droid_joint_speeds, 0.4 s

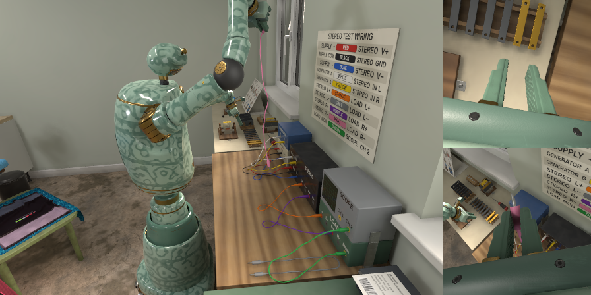R joints 127 19 -49 75 126 -107 51, 492 -24 716, 52 66 -54, 78 -63 -1, 10. L joints 2 60 17 109 91 -101 40, 444 505 160, 39 1 -92, 1 -100 -1, 23. Torso joints 312. Base. Camera 272 -1104 707, 2 91 -41, 100 -5 -7

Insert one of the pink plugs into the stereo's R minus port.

[-0.22, 0.07, -0.01, 0.23, -0.16, 0.14, -0.03, 1.00, 0.00, 0.00, 0.00, 0.00, 0.00, 0.00, 0.00, 0.79, 0.000, 0.000, 0.000, 0.000]
